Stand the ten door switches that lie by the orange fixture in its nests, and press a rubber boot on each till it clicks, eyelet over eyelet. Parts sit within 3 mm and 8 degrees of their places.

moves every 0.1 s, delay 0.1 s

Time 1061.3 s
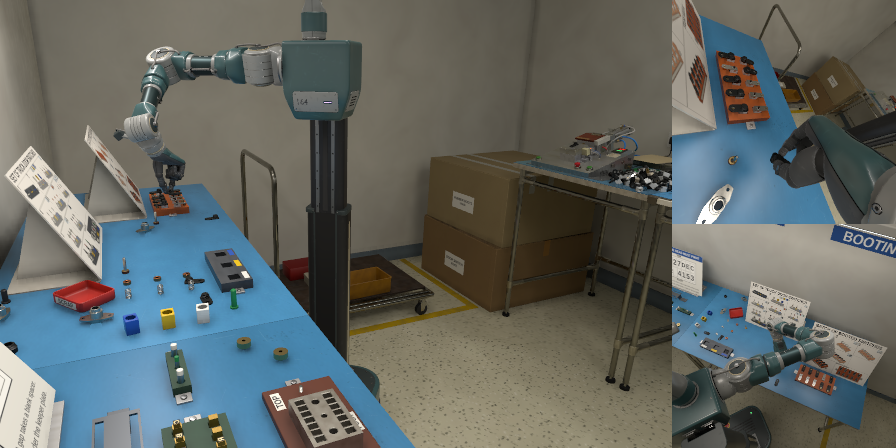C518 R371595627500600499529501596000t516537624i516559625m507545563r490543556l478542551e365505667

R491509563501462500500
R493510557501465500500
R494511548500470501500
R495511535500477501500
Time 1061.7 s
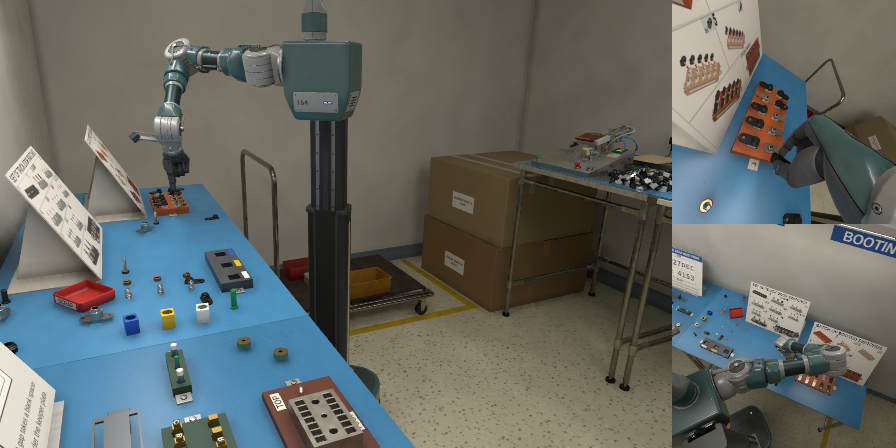C518 R367599652500600500477500597000t516537624i516559625m507545563r490543556l478542551e374498686

R497510523500485501500e509491510
R499509511501492501500e503500505
R500508503e498504499
R500505499500500500500e496501495
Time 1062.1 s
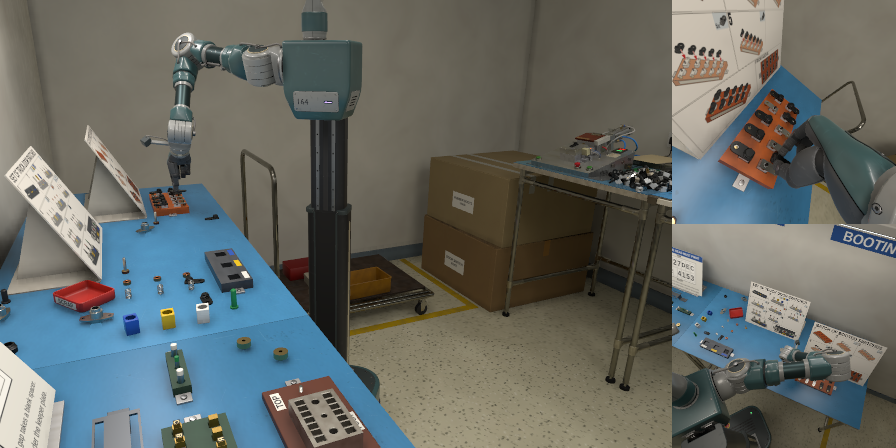C518 R365603660500600500459500591000t516537624i516559625m507545563r490543556l478542551e379494691

R500502499e498500497
R501501499
hold
hold
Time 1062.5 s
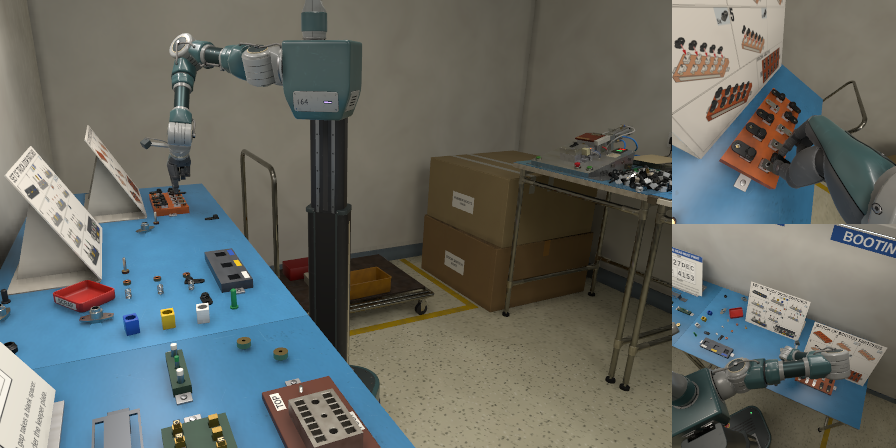C518 R365604660500600500459500591000t516537624i516559625m507545563r490543556l478542551e378494690

Rt501508498
R501499499
hold
hold
R501500498
